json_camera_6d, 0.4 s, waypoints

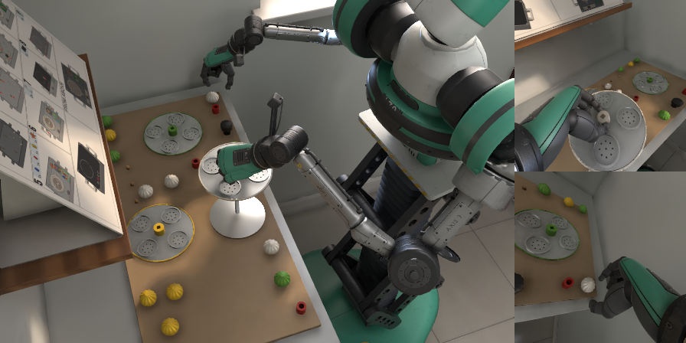R -116 -257 1628, 0 64 77, -98 -16 13, 27, tips 15 18 124, 15 76 125, 6 43 74, -10 40 66, -21 39 60. L -50 -11 1245, -3 26 97, 100 -4 4, 10, tips 16 -30 124, 16 -64 125, 6 -45 63, -10 -43 56, -22 -42 51. Base. Camera 1152, 0 -64 -77
{"right": {"position": [-0.116, -0.257, 1.628], "rotation": [-0.205, 0.752, -0.626, -0.979, -0.160, 0.128], "gripper": 0.027, "thumb": [0.015, 0.018, 0.124], "index": [0.015, 0.076, 0.125], "middle": [0.006, 0.043, 0.074], "ring": [-0.010, 0.040, 0.066], "little": [-0.021, 0.039, 0.060]}, "left": {"position": [-0.050, -0.011, 1.245], "rotation": [-0.051, -0.965, 0.259, 0.998, -0.042, 0.039], "gripper": 0.010, "thumb": [0.016, -0.030, 0.124], "index": [0.016, -0.064, 0.125], "middle": [0.006, -0.045, 0.063], "ring": [-0.010, -0.043, 0.056], "little": [-0.022, -0.042, 0.051]}, "base": [0.000, 0.000, 0.000]}

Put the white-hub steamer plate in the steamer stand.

{"right": {"position": [-0.116, -0.257, 1.628], "rotation": [-0.205, 0.752, -0.626, -0.979, -0.160, 0.128], "gripper": 0.027, "thumb": [0.015, 0.017, 0.124], "index": [0.015, 0.077, 0.125], "middle": [0.006, 0.043, 0.074], "ring": [-0.010, 0.041, 0.066], "little": [-0.021, 0.040, 0.060]}, "left": {"position": [-0.049, -0.005, 1.253], "rotation": [-0.070, -0.961, 0.267, 0.997, -0.060, 0.044], "gripper": 0.000, "thumb": [0.018, -0.045, 0.119], "index": [0.018, -0.048, 0.120], "middle": [0.006, -0.045, 0.063], "ring": [-0.010, -0.043, 0.056], "little": [-0.021, -0.041, 0.052]}, "base": [0.000, 0.000, 0.000]}
